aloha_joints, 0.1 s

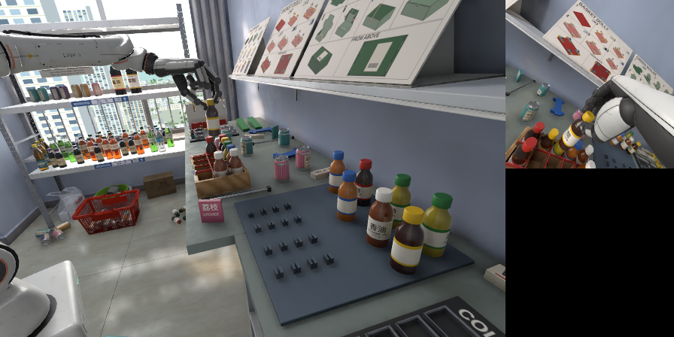R joints -24 3 86 -75 65 52, 709 103 1118, 40 -21 -89, 80 -40 45, 21, tips 21 45 176, 33 85 178, 9 88 177, -14 60 80, -31 60 72. Torso joints 305. Base. Camera 291 -667 1219, 55 74 -39, 78 -63 -8
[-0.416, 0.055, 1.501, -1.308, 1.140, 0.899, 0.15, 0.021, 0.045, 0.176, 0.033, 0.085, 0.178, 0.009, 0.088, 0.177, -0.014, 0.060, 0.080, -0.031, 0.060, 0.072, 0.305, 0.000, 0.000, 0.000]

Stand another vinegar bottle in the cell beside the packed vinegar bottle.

[-0.470, 0.093, 1.467, -1.338, 1.197, 0.914, 0.05, 0.022, 0.062, 0.171, 0.032, 0.078, 0.176, 0.009, 0.079, 0.174, -0.014, 0.061, 0.079, -0.030, 0.059, 0.073, 0.305, 0.000, 0.000, 0.000]
